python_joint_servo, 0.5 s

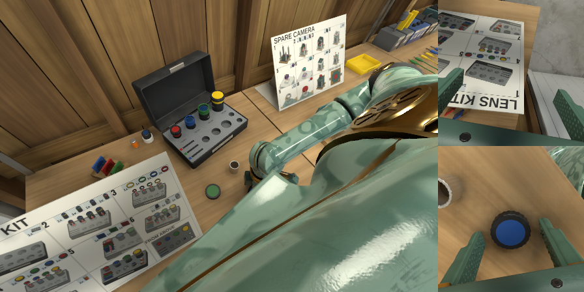R joints 30 72 -85 127 56 -73 42, 203 -308 820, 0 0 -100, -73 68 0, 66. L joints 80 62 -66 127 139 -131 94, 362 268 1127, 0 1 -100, 30 95 1, 110. Torso joints 418. Base. Head -42 55. Camera 94 -48 1444, 43 -38 -82, -67 -74 0
right.servo_j([0.519, 1.250, -1.479, 2.220, 0.977, -1.267, 0.742])
right.gripper.move(0.066)
left.servo_j([1.392, 1.078, -1.149, 2.209, 2.430, -2.283, 1.637])
left.gripper.move(0.110)
torso.move(0.418)
base.move(0.000, 0.000, 0.000)
head.move(-0.734, 0.959)

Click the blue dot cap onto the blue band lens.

right.servo_j([0.513, 1.239, -1.485, 2.200, 0.962, -1.252, 0.738])
left.servo_j([1.391, 1.078, -1.148, 2.208, 2.430, -2.282, 1.637])
head.move(-0.732, 0.958)
